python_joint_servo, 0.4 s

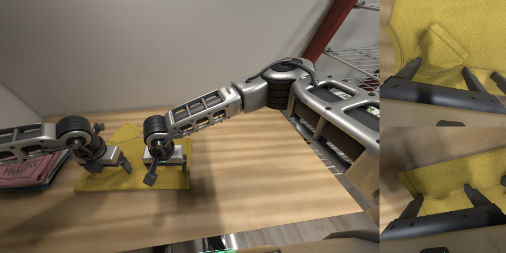R joints 85 4 -109 100 -99 72 103, 325 47 837, 0 0 -100, 8 100 0, 100. L joints 71 62 -95 122 -110 76 56, 342 236 837, 0 0 -100, -12 -99 0, 100. Torso joints 420. Base. Head -6 49. Camera 118 -8 1291, 66 -7 -75, -10 -99 0
right.servo_j([1.476, 0.072, -1.910, 1.752, -1.736, 1.251, 1.804])
right.gripper.move(0.100)
left.servo_j([1.235, 1.082, -1.661, 2.131, -1.920, 1.331, 0.980])
left.gripper.move(0.100)
torso.move(0.420)
base.move(0.000, 0.000, 0.000)
head.move(-0.101, 0.849)

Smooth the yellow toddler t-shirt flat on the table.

right.servo_j([1.479, 0.063, -1.918, 1.788, -1.744, 1.249, 1.849])
left.servo_j([1.226, 1.105, -1.665, 2.171, -1.934, 1.330, 0.998])
torso.move(0.419)
head.move(-0.098, 0.849)
